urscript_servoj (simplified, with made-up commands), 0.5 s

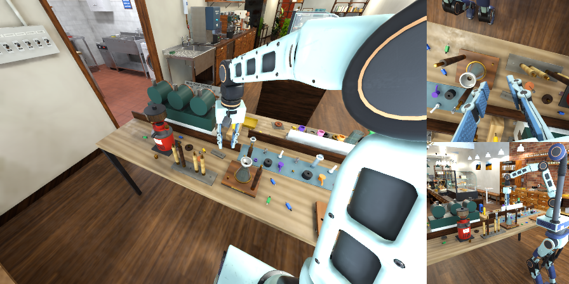R joints -19 19 24 95 -8 67 17, 403 298 307, 0 0 -100, -48 88 0, 40. Torso joints 384. Base. Head 25 44. Camera -6 169 724, 65 30 -69, 42 -91 0
servoj([-0.3399, 0.3283, 0.4176, 1.6627, -0.1414, 1.1764, 0.2930])
rq_move(181)
set_torso([0.384])
set_base([0.000, 0.000, 0.0000])
set_head([0.4370, 0.7681])

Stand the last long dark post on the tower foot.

servoj([-0.5694, 0.5598, 0.4396, 1.3261, -0.2347, 1.3003, 0.4414])
